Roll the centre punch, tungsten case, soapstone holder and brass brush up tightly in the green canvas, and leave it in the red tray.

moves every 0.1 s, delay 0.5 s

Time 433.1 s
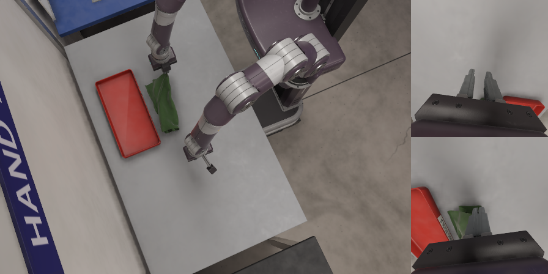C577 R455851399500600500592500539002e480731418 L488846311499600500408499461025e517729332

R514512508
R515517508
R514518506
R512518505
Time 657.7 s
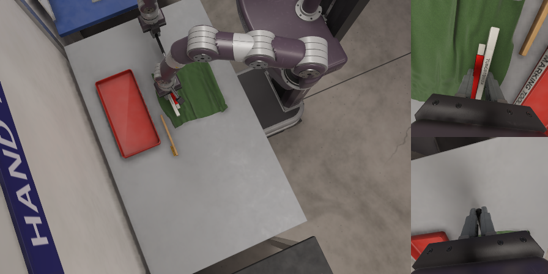C577 R444850437500600500592500539012e469728443 L458863377500600500410500457029e494746375

L501501500
hold
hold
L501499499500500500511
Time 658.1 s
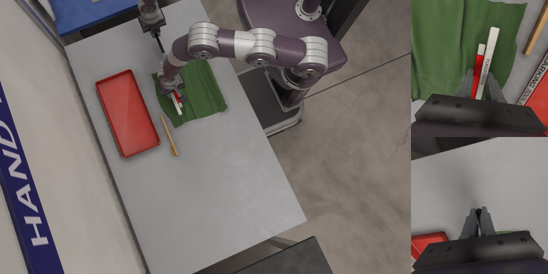C577 R444850438500600500592500539012e469727443 L461862378499600500408499461029e495744376

hold
hold
hold
L502498500
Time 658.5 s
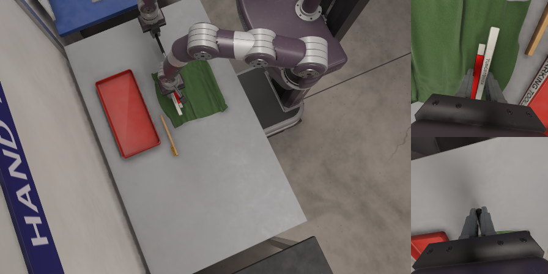C577 R444850437500600500592500539012e469728443 L461863378499600500408499461029e495745376

L502492500
L501484499500500500496
L502480492
L503481484500500500494
L504485473
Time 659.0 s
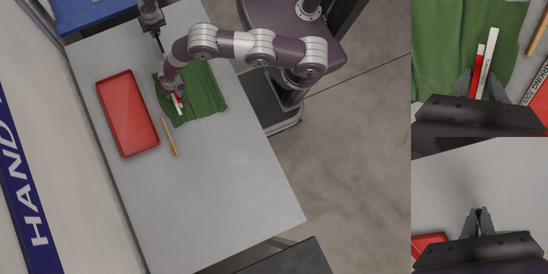C577 R444850437500600500592500539012e469728443 L461863378500600500408500461040e495745376

L504488466
L504493474
hold
hold
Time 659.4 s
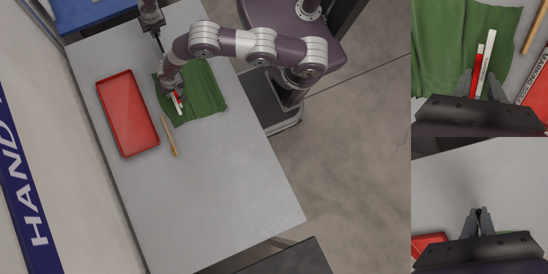C577 R444850438500600500592500539012e469728443 L461858377500600500408499461036e496740376

hold
hold
L499499482500500500497
L497499464500500500496
